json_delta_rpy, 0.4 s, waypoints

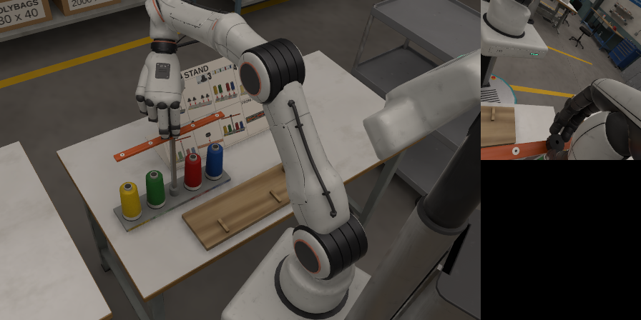R 572 -106 1060, -3 4 -100, -58 81 4, 21, tips 21 45 176, 34 87 178, 9 87 177, -14 61 79, -31 59 72. Base. Camera -16 523 1890, 34 -58 -74, -81 -58 8

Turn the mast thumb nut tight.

{"arm": {"position": {"x": -0.5, "y": -1.0, "z": 0.2}, "rotation": {"roll": 0.2, "pitch": -0.2, "yaw": 3.8}, "grip": 0.18, "thumb": {"thumb_x": 0.0, "thumb_y": -1.1, "thumb_z": 0.1}, "index": {"index_x": 0.1, "index_y": 1.1, "index_z": 0.0}, "middle": {"middle_x": -0.3, "middle_y": 1.0, "middle_z": 0.0}, "ring": {"ring_x": -0.5, "ring_y": -0.3, "ring_z": 0.4}, "little": {"little_x": 0.6, "little_y": 0.0, "little_z": 0.0}}, "base": {"forward": 0.0, "left": -0.1, "turn_left": 0.0}}
